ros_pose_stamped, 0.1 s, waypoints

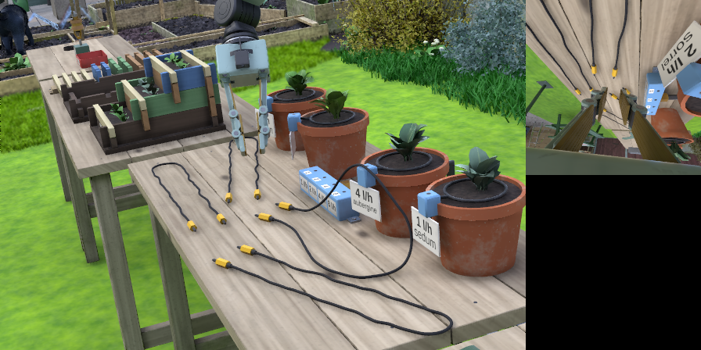R 914 -100 121, 19 60 -78, -95 30 0, 30. Base. Camera 1407 1618 686, -27 -90 -34, -94 32 -12
pose: {position: {x: 0.9142, y: -0.0996, z: 0.1212}, orientation: {x: -0.559, y: 0.759, z: 0.196, w: 0.269}}
gripper: {position: 0.0302}
base: {forward: 0.0000, left: 0.0000, turn_left: 0.000}

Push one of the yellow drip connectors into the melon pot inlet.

pose: {position: {x: 0.9166, y: -0.0961, z: 0.0908}, orientation: {x: -0.555, y: 0.763, z: 0.192, w: 0.271}}
base: {forward: 0.0000, left: -0.0011, turn_left: 0.000}
